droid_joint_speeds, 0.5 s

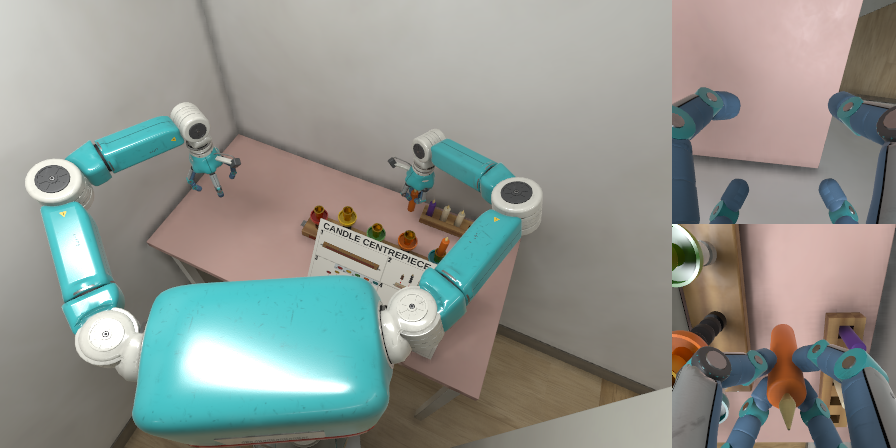R joints 85 72 -93 88 103 -73 105, 498 -396 223, 0 1 -100, 25 -97 -1, 16, tips 0 -16 122, 17 0 123, 0 13 123, -12 0 123. L joints 101 49 -86 86 -73 85 -101, 504 170 335, 1 0 -100, -92 -39 -1, 78, tips 0 45 123, 45 0 123, 0 -45 123, -45 0 123. Torso joints 548. Base. Camera -198 -112 1177, 54 -4 -84, -7 -100 0

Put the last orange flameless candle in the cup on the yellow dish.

[0.30, -0.29, 0.06, 0.14, 0.09, -0.19, 0.49, 0.99, 0.000, 0.000, 0.000, 0.000, 0.000, 0.000, 0.000, 0.000, 0.000, 0.000, 0.000, 0.000, 0.00, 0.00, 0.00, 0.00, 0.00, 0.00, 0.00, 0.38, 0.000, 0.000, 0.000, 0.000, 0.000, 0.000, 0.000, 0.000, 0.000, 0.000, 0.000, 0.000, -0.002, 0.000, 0.000, 0.000]
